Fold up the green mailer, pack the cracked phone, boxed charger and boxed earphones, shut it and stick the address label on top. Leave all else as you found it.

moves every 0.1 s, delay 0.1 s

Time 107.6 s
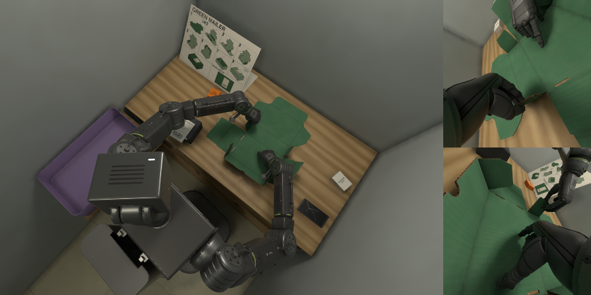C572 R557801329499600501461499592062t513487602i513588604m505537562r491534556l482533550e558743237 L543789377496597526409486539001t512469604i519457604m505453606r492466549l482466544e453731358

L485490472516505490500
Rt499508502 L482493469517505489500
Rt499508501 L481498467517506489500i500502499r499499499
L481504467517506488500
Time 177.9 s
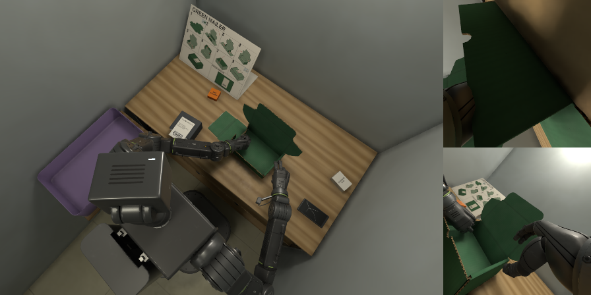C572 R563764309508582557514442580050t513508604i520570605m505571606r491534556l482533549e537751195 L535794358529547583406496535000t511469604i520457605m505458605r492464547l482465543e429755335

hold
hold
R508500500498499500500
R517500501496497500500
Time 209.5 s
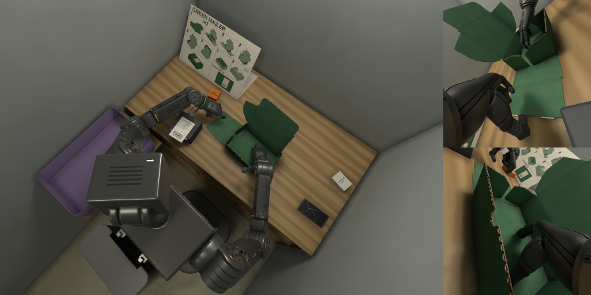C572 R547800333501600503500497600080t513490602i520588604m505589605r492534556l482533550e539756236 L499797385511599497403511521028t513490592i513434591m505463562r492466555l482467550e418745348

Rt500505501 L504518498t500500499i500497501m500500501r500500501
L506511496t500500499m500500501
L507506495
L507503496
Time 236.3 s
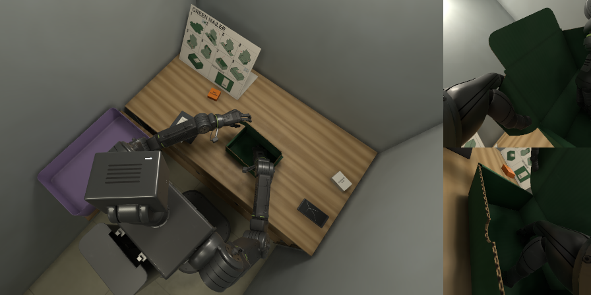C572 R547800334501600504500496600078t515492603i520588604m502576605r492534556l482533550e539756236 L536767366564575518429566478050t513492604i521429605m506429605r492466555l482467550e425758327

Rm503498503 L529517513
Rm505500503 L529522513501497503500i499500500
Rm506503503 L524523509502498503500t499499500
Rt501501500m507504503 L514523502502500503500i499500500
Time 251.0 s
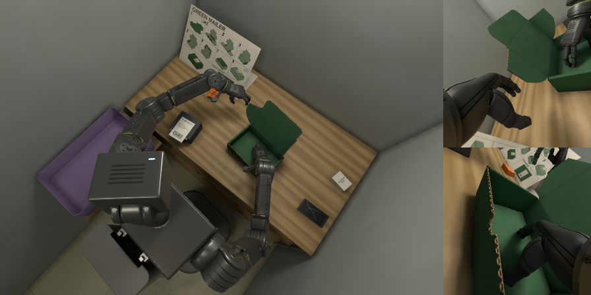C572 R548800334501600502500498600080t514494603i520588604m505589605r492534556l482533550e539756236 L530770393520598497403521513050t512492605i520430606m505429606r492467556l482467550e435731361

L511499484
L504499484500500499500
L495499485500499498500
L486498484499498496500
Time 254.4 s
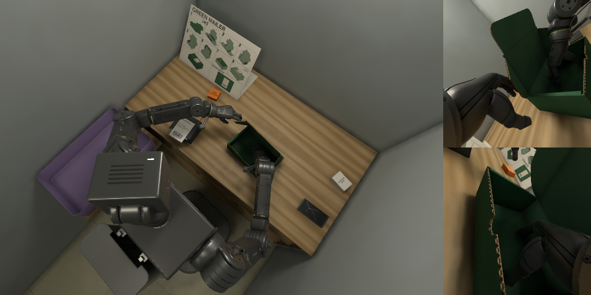C572 R548800334501600502500498600080t513494603i520588604m505589605r492534556l482533550e539756236 L520773369546589499411546502051t512492605i519428605m505429606r492467556l482467550e409739351

L510497487500501494500
L508497491500501496500
L505498495i502500500
Li502499500
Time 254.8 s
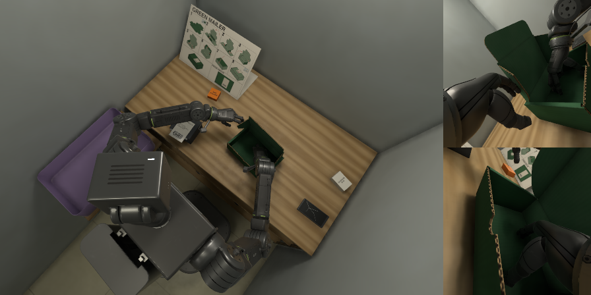C572 R548800334501600502500498600080t514494603i520588604m505589605r492534556l482533550e539756236 L522772366551586499414551502049t512492605i520431606m505429606r492467556l482467550e410740350

L502500499
hold
Rm504494503 Li501498500
Li501497500
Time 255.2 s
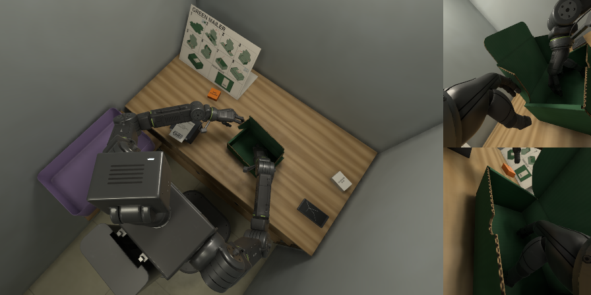C572 R548800334501600502500498600080t514494603i520588604m505589605r492534556l482533550e539756236 L523772366551586499414551502049t512492605i521431606m505429606r492467556l482467550e410740350

hold
Li501497500
Li501497500
hold
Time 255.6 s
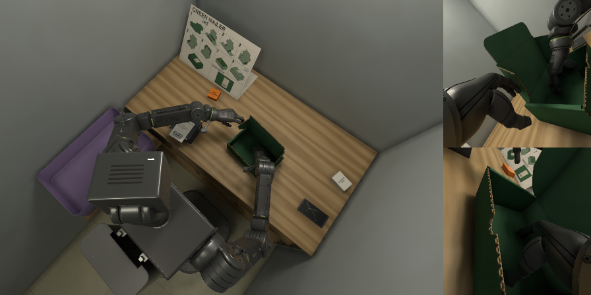C572 R548800334501600503500497600080t514494603i520588604m505589605r492534556l482533550e539756236 L523772366551586499414551502050t512492605i520430606m505429606r492467556l482467550e410740350

hold
hold
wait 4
L506499494500496497500i500497500
L512496489500492493500i500497499
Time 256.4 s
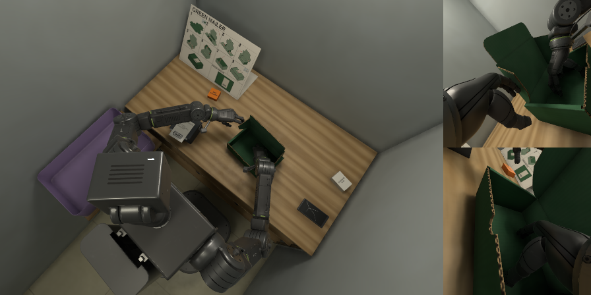C572 R548800334501600503500497600080t514494603i520588604m505589605r492534556l482533550e539756236 L523772366551586499414551502050t512492605i520430606m505429606r492467556l482467550e410741349

L520494487501489490500
Rm504494502 L528492490501488489500
L533494495501487489500i502497500
L536496499501487491500
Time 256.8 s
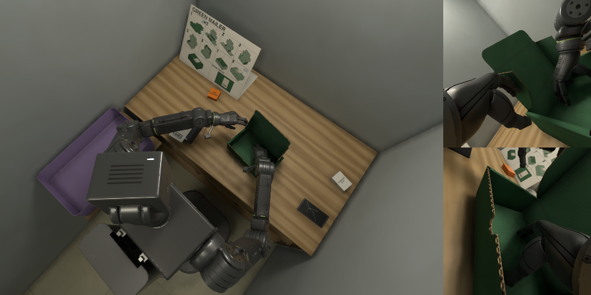C572 R548800334501600502500498600080t514494603i520588604m505589605r492534556l482533550e539756236 L530770362560580506421560492050t512492605i519430605m505429606r492467556l482467550e415750339

L537501503501488494500
L537504506501489496500
L535508509501491498500
L532511511501494500500
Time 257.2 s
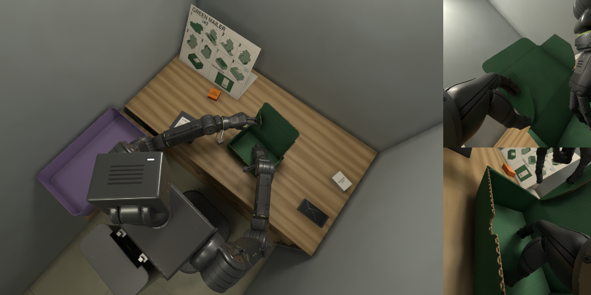C572 R548800334501600502500498600080t514494603i520588604m505589605r492534556l482533550e539755237 L542770363565575515427566482050t512492605i520429605m505429606r492467556l482467550e429758328

L528513513501496500500
Rm504493503 L524513512i500501501
L511507506500500500500i499502501
L496499499500502501500m501496501
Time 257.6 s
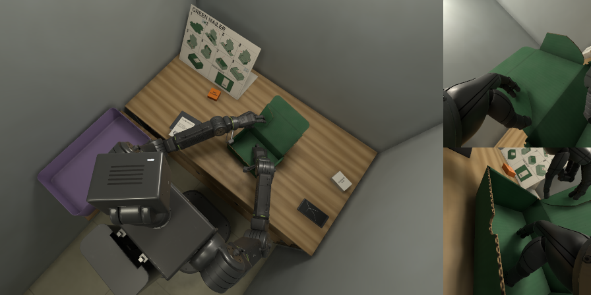C572 R548800334501600502500498600080t514494603i520588604m505589605r492534556l482533550e539755237 L550773367565574519429567480050t512492605i521427605m505432605r492467556l482467550e437757329

L478489491500505501500
L465482486500508501500
L457480487499511504500m500497500e451488520
L454481491498513508500
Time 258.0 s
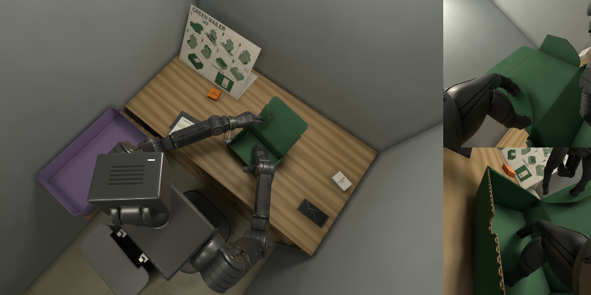C572 R548800334500600502500498600080t514494603i520588604m505589605r492534556l482533550e539756236 L543769364565575515427567484050t512492605i520429606m506429606r492467556l482467550e425756332

Rm504492503 L453482494498514510500m499501500
L453483494498514511500i500500499
L460486494499511509500
L470490495499508507500
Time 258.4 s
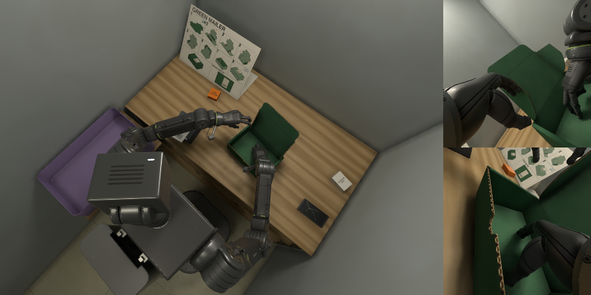C572 R548800334501600502500498600080t514494603i520588604m505589605r492534556l482533550e539756236 L527763361558581505419558495050t512492605i520430605m505429606r492467556l482467550e409746343

L483495497
L493498499
hold
hold
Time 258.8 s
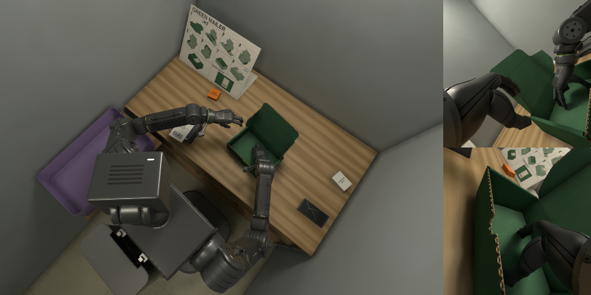C572 R548800334501600502500498600080t514494603i520588604m505589605r492534556l482533550e539756236 L520761360554584502416554499050t512492605i520430605m505429606r492467556l482467550e405742345

hold
hold
Rm503492502
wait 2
Rm503492503
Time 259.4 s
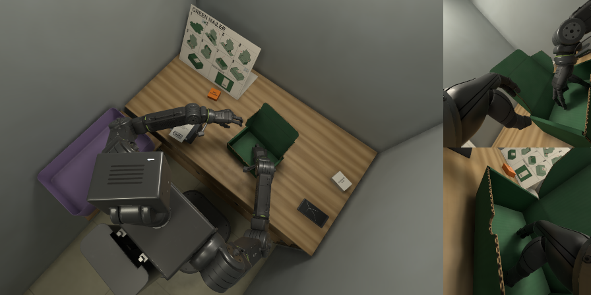C572 R548800334501600502499498600080t514494603i520588604m505589605r492534556l482533550e539756237 L520761360554584501416554499050t512492605i520430605m505429606r492467556l482467550e405742346

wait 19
Rm504492504
hold
hold
R497515496495499501500
hold
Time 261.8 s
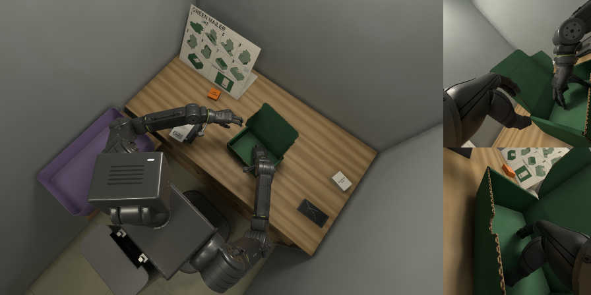C572 R548800334501600503500497600080t514494603i520588604m505589606r492534556l482533550e539756236 L520761360554584501416554499050t512492605i520430605m505429606r492467556l482467550e405742346

Rt501500500
Rm504491502
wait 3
R498513496 L501498501
R498507496e499492503 L501492501e500491501
R497498496e499483503 L501483501e500482501
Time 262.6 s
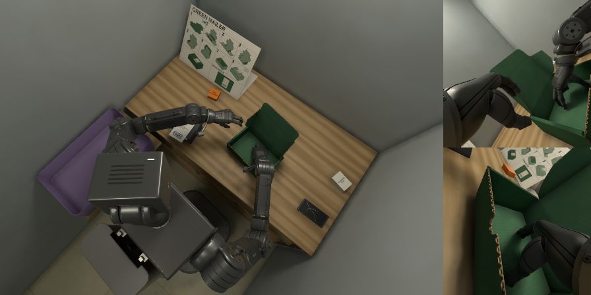C572 R548800334501600502500498600080t514494603i520588604m505589605r492534556l482533550e539755236 L520761360554584501416554499050t512492605i520430605m505429606r492467556l482467550e405742346

R497486497t500499501e499475503 L500474500e500475501
R497474497t499497501m502490502e501472503 L499467499e500472501
R499468498t498497501m500498500e502471503 L498467497e500472501
R500470498t499498500m498506498e501472502 L499471497e501473500
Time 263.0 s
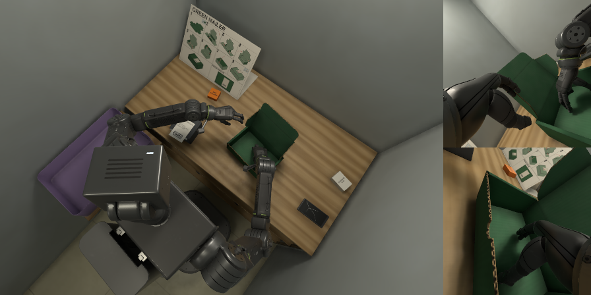C572 R547795333500600499499501600080t514492603i520588605m509581608r492534556l482533550e539747236 L521752361554584501416554499050t512492605i520430605m505429606r492467556l482467550e405733346

R500473499t499499500m498507498e501473502 L500474498e501474500
R500476499m497506498e500474502 L501477499e501475500
R500482499e499475502 L500482499e501476499
R500490499 Le501484499
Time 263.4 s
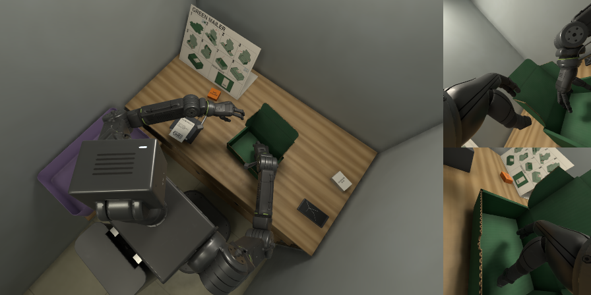C572 R547785333500600498499502600080t513490603i520588605m506588606r492534556l482533550e539738237 L521743361554584501416554499050t512492605i520430605m505429606r492467556l482467550e405724346

hold
hold
L500499499
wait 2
R499491496504502500500
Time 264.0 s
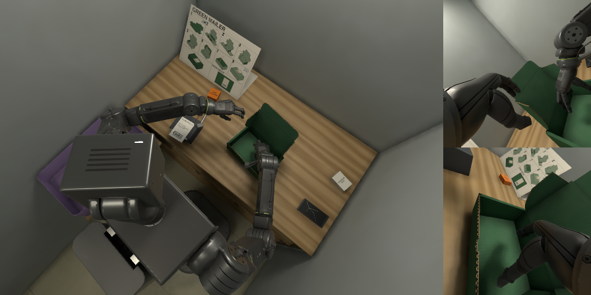C572 R547784333500600498499502600080t513490604i520588605m505589605r492534556l482533550e539736237 L521742361554584501416554499050t512492605i520430605m505429606r492467556l482467550e405722346

R498483494508505499500
R498474491513508499500
R498469486515511499500t500499500i500501500m500501500
R501474471511513500500
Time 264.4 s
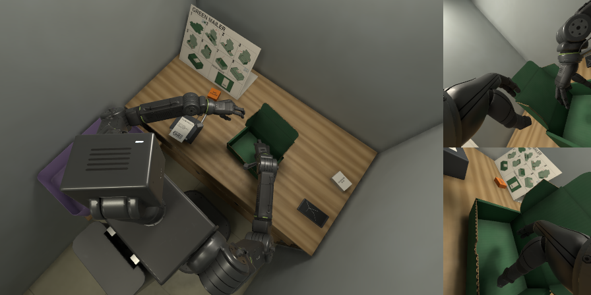C572 R547778332501600508505492600080t513490604i520588605m505589605r492534556l482533550e536738229 L521741361554584501416554499050t512492605i520430605m505429606r492467556l482467550e405722346

R505483454505514500500
R512494442500515501500
R519500437498515501500
R527505438496515502500
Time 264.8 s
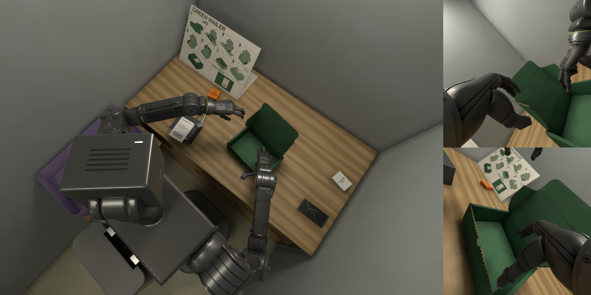C572 R549772317502599514521486597080t513489603i520589604m505589605r492534556l482533550e532738212 L521741360554584501416554499050t512492605i520430605m505429606r492467556l482467550e405722346

R534508440496514502500
R540510444495514502500
R545511448496513501500
R549512452496512501500
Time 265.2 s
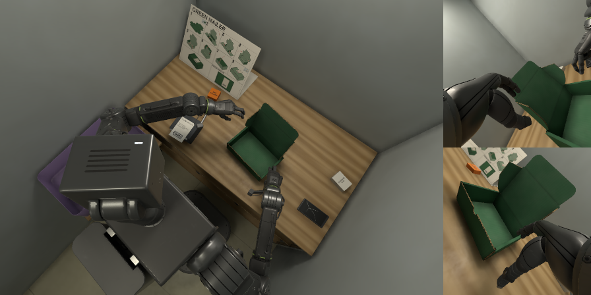C572 R561775297502600509537490592080t513489603i520589604m505589605r492534556l482533550e533734197 L521741360554584501416554499050t512492605i520430605m505429606r492467556l482467550e405722346

R552512455496512501500
R555512459496511501500
R557511463497511501500
R559510466497510500500
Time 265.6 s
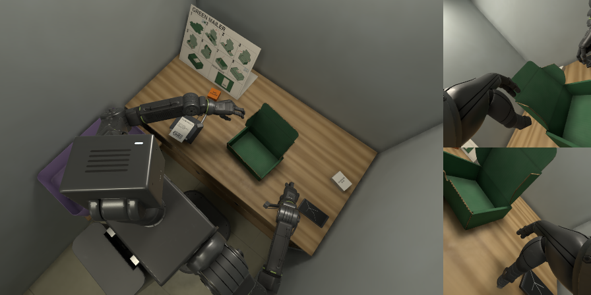C572 R579780282501600505550495587080t513489603i520589604m505589605r492534556l482533550e538728191 L521741360554584501416554499050t512492605i520430605m505429606r492467556l482467550e405722346

R561509469497510500500
R561509471497509500500
R558508474498508500500
R548506480498506500500
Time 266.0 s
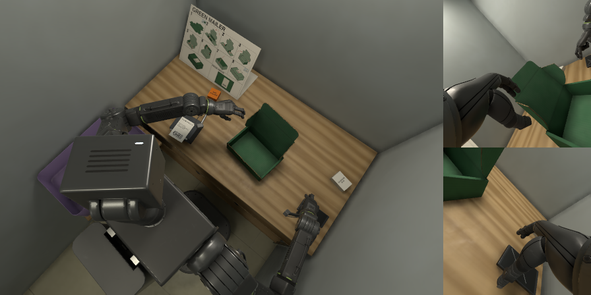C572 R600783271500600502559499581080t513489603i520589604m505589605r492534556l482533550e546724191 L521741360554584501416554499050t512492605i520430605m505429606r492467556l482467550e405722346

R534504486499505500500
R519502492499503500500
hold
hold
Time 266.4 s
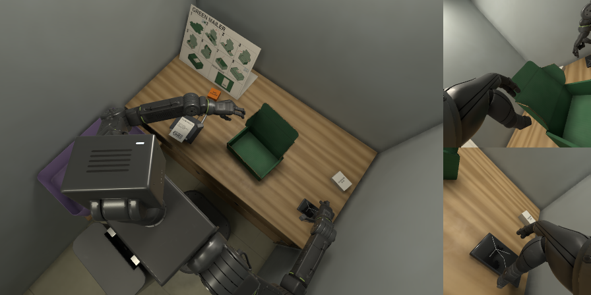C572 R611785267500600500563500577080t513489603i520589604m505589605r492534556l482533550e550722194 L521741360554584501416554499050t512492605i520430605m505429606r492467556l482467550e405722346

R499499499
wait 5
R498499499
hold
hold
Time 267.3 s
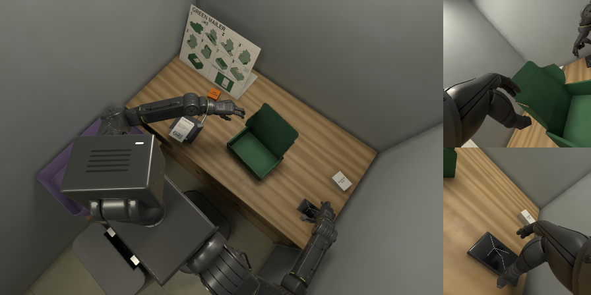C572 R611785266500600500563500577080t513489603i520589604m505589605r492534556l482533550e550722193 L521741360554584501416554499050t512492605i520430605m505429606r492467556l482467550e405722346

hold
R500507500
R500517500
R500527501
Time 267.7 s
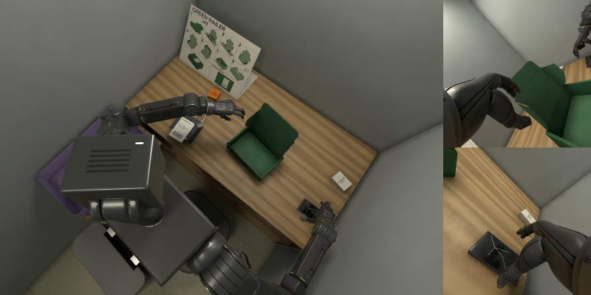C572 R611787266500600500563500577080t513489603i520589604m505589605r492534556l482533550e549723194 L521741360554584501416554499050t512492605i520430605m505429606r492467556l482467550e405722346

R499533500
R499531500
R499526500
R499516499
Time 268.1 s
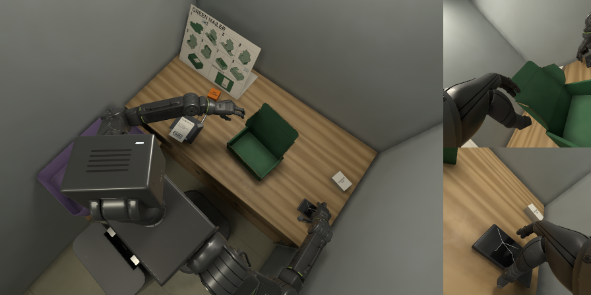C572 R611798267500600500563500577080t513489603i520589604m505589605r492534556l482533550e549726199 L521741360554584501416554499050t512492605i520430605m505429606r492467556l482467550e405722346

hold
hold
Rt500504501i500497501m500497500
Rt500507501i500495501m500495500
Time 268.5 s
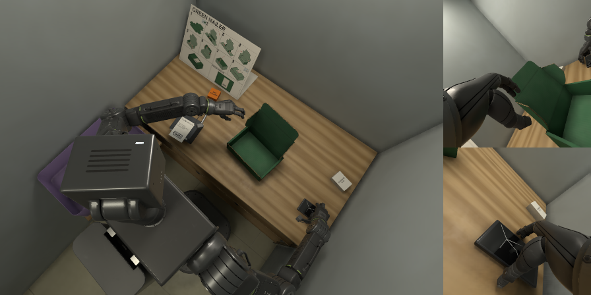C572 R611800267500600500563500577080t513490603i520588605m505589605r492534556l482533550e548727200 L521741360554584501416554499050t512492605i520430605m505429606r492467556l482467550e405722346

Rt500506501i500495501m500495500
Ri500497500m500495500
Ri500504499m500495500
Ri500506498m500495500
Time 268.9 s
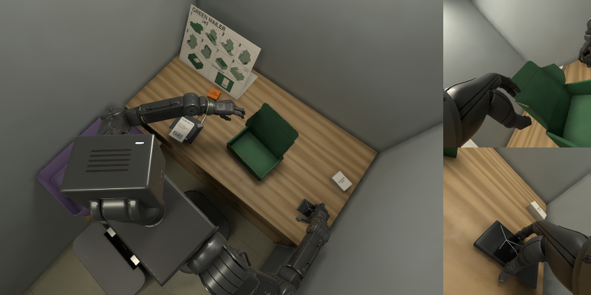C572 R611800267500600500563500577073t513496604i520581607m505582605r492534556l482533550e548727200 L521742360554584501416554499050t512492605i520430605m505429606r492467556l482467550e405722346

Rt500496499m500495500
Rt500495499m500495500
Rm500495500
Rt500505501i500502499m500498500r500500499
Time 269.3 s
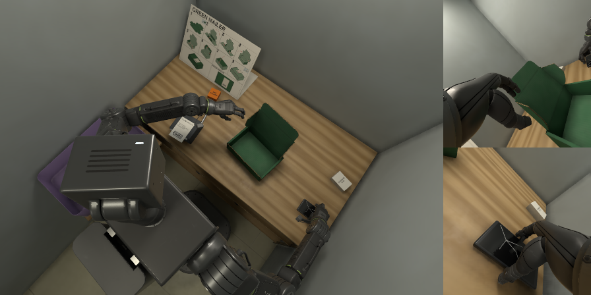C572 R611800267500600500563500577076t513492604i519583606m505577605r492534556l482533550e548727200 L521741360554584501416554499050t512492605i520430605m505429606r492467556l482467550e405722346

Rt500515503i500498501m500496500r500500498l501500499
Rt500524502i500494501m500492499r500500497l500500498
Rt501525501i500492502m500490499l501500498
Rt501521500m500489499r500500498l500500498
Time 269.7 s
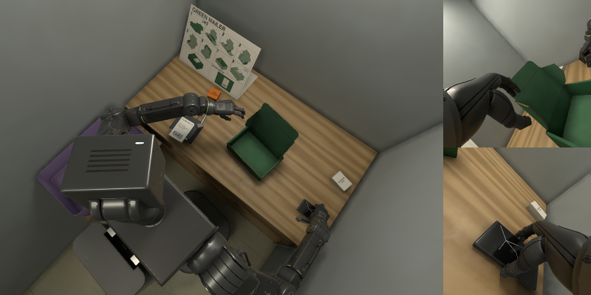C572 R611800266500600500563500577062t513503606i519579607m505577605r492534553l482533548e548727200 L521741360554584501416554499050t512492605i520430605m505429606r492467556l482467550e405722346

Rt500519499i500494501m500486498r500500498l501500498
Rr500500498
Rr500500498l500500498
Rr500500498
hold
Rr500500498l500501498
hold
R499495500
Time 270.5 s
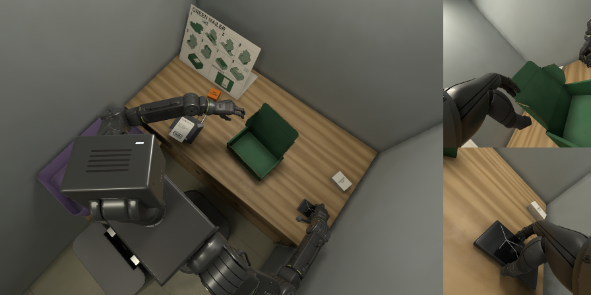C572 R611800267500600500563500577061t513503606i520578607m505577605r492534549l482534544e548727200 L521741360554584501416554499050t512492605i520430605m505429606r492467556l482467550e405722346

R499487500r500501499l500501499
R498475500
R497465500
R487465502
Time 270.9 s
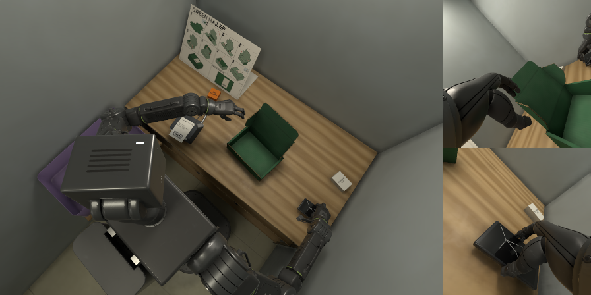C572 R611793267500600500563500577061t513503606i520578607m505577605r492535548l482535543e549725197 L521742360554584501416554499050t512492605i520430605m505429606r492467556l482467550e405722346

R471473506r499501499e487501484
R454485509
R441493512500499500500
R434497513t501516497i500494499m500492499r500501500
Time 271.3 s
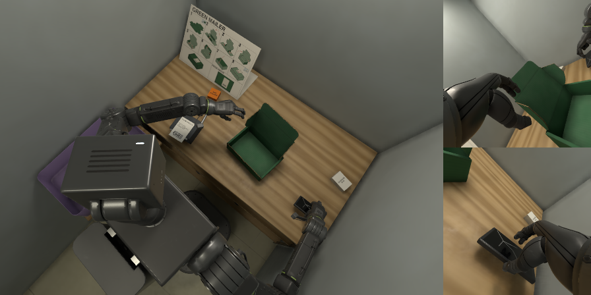C572 R598786270501600500563500578038t513519606i519573608m505565603r491535547l482535543e542726191 L521741360554584501416554499050t512492605i520430605m505429606r492467556l482467550e405722346

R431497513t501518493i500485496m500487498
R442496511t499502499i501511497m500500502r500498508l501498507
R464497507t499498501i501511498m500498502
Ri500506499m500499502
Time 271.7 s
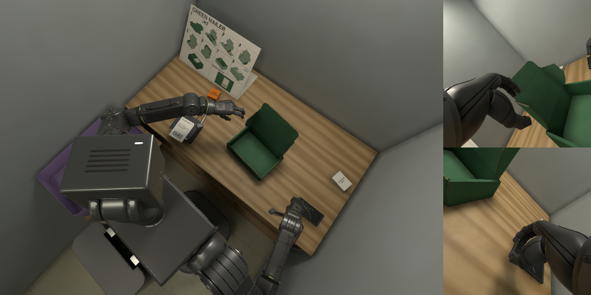C572 R579785273501600500563500578028t513527603i520576606m505560605r491534553l482533548e531731189 L521741360554584501416554499050t512492605i520430605m505429606r492467556l482467550e405722346

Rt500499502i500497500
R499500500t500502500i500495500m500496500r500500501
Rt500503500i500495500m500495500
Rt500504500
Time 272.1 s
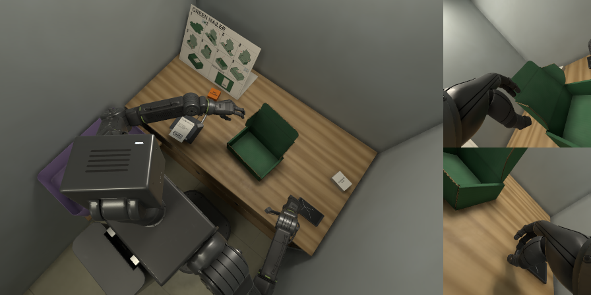C572 R578785274500600500563500578023t513527604i520571605m505555605r491534555l482533550e530731189 L521742360554584501416554499050t512492605i520430605m505429606r492467556l482467550e405722346

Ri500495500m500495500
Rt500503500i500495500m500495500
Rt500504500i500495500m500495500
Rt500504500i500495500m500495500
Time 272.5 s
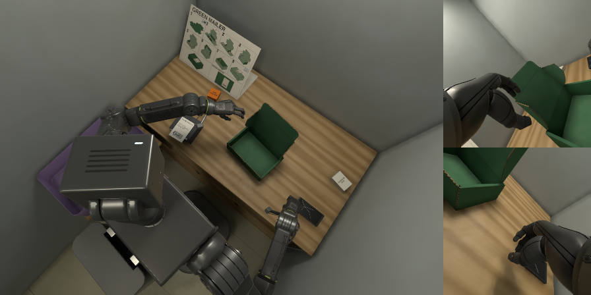C572 R578785274500600500563500578013t513531605i520565605m505549605r491534555l482533550e530731189 L521741360554584501416554499050t512492605i520430605m505429606r492467556l482467550e405722346

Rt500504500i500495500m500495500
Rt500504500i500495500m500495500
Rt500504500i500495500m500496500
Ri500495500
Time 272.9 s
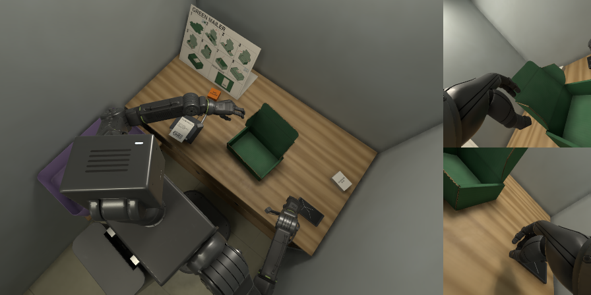C572 R578785274500600500563500578003t513535605i520559605m505543605r491534555l482533550e530731189 L521741360554584501416554499050t512492605i520430605m505429606r492467556l482467550e405722346

R501500499t500493500i500492500m500508500
R507500498t500486500i500499500m500514500
R514500496t500481500i500507500m500518500
R518499496t500480500i500514500m500519500
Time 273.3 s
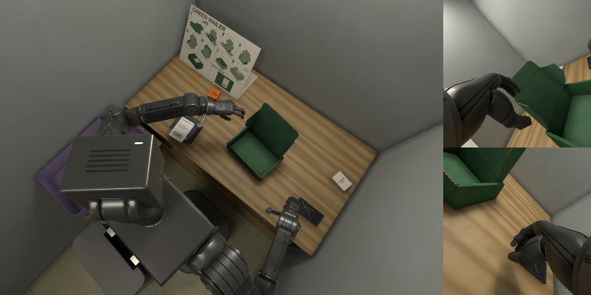C572 R580786274500600500563500578019t513524605i520556605m505556606r491534555l482533550e532730189 L521741360554584501416554499050t512492605i520430605m505429606r492467556l482467550e405722346

R520499495500501500500t500481500i500517500m500518500
R520500495t500481500i500518500m500518500
R520500495t500482500i500518500m500518500
R521499496t500483498i500514500m500517500
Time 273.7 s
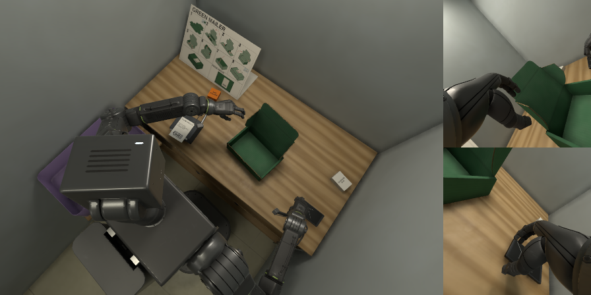C572 R587786272500600500563500577065t513500605i520579606m505578606r491534555l482533550e536729190 L521741360554584501416554499050t512492605i520430605m505429606r492467556l482467550e405722346

R520500496i500509499m500511499
R520499496i500505498
R520500495
R520499495500501499500
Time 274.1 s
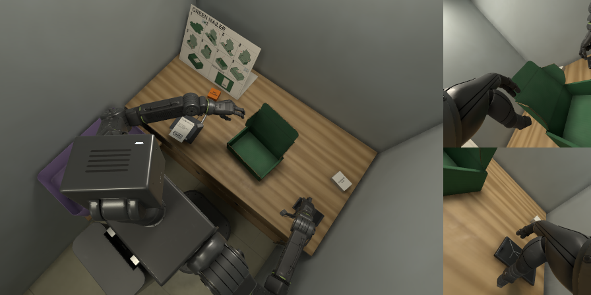C572 R594786271500600500563500577080t513490603i520587605m505589605r491534555l482533550e540727191 L521741360554584501416554499050t512492605i520430605m505429606r492467556l482467550e405722346

R520500495
R520499496i500503499
R520499496500501500500
R520500496
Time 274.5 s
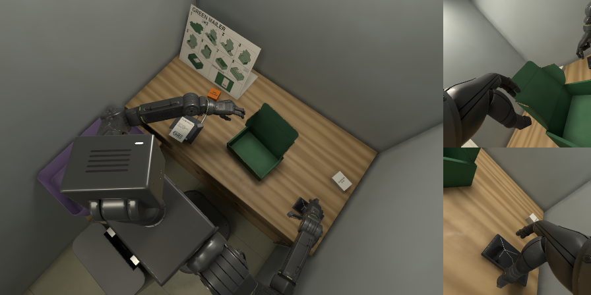C572 R601786269500600500564500577080t513490603i520587605m505589605r491534555l482533550e544726192 L521741360554584501416554499050t512492605i520430605m505429606r492467556l482467550e405722346

R519500496
R512500497
R506499498
hold
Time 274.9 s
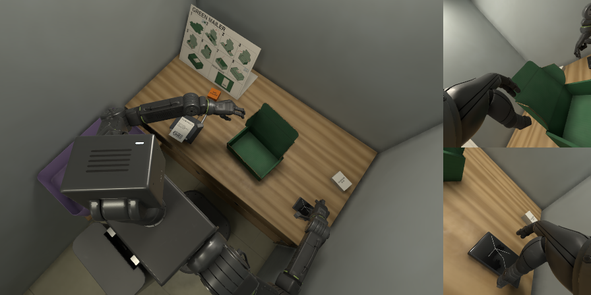C572 R606786269500600500564500577080t513489603i520588605m505589605r491534555l482533550e546725194 L521742360554584501416554499050t512492605i520430605m505429606r492467556l482467550e405722346

hold
hold
R499508499
R499517500
R499527500
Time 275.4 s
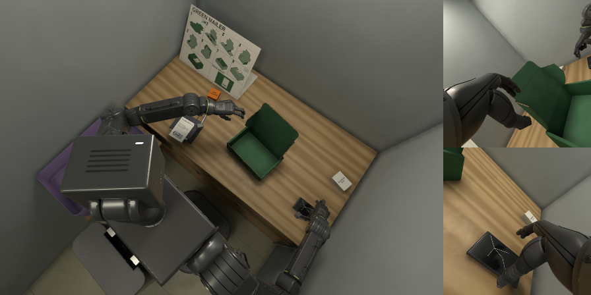C572 R606788268500600500564500576080t513489603i520588605m505589605r491534555l482533550e546725194 L521741360554584501416554499050t512492605i520430605m505429606r492467556l482467550e405722346

R499531500
R499530499
R499525499
R499515499
